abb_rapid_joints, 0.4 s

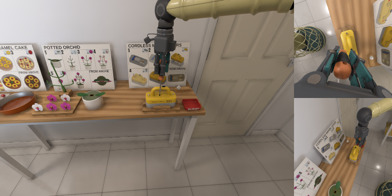R joints 134 21 64 95 -49 -81 -10, 695 32 255, -1 1 -100, 94 -33 -1, 30. Torso joints 502. Camera 136 13 514, 78 12 -61, 16 -99 0
MoveAbsJ [133.9,20.8,63.9,94.6,-49.2,-81.2,-9.8], vmax, fine, tool0;
g_MoveTo 30.0;
Set_torso [502.1];

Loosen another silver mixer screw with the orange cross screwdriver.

MoveAbsJ [140.9,19.3,53.3,95.1,-42.3,-76.2,32.8], vmax, fine, tool0;
g_MoveTo 21.1;
